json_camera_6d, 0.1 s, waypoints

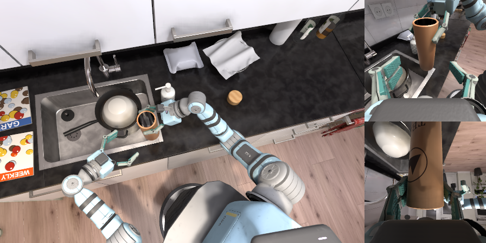R -141 3 854, -83 29 48, 17 94 -28, 72. L -218 88 842, 59 -53 61, 74 66 -15, 107. Camera 1052, 7 -32 -94
{"right": {"position": [-0.141, 0.003, 0.854], "rotation": [0.534, 0.149, 0.832, 0.172, 0.944, -0.280], "gripper": 0.072}, "left": {"position": [-0.218, 0.088, 0.842], "rotation": [0.324, -0.540, -0.777, 0.739, 0.657, -0.149], "gripper": 0.107}}

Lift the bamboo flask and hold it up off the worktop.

{"right": {"position": [-0.162, 0.019, 0.830], "rotation": [0.469, 0.149, 0.871, 0.228, 0.932, -0.282], "gripper": 0.062}, "left": {"position": [-0.215, 0.085, 0.842], "rotation": [0.323, -0.535, -0.781, 0.735, 0.662, -0.150], "gripper": 0.107}}
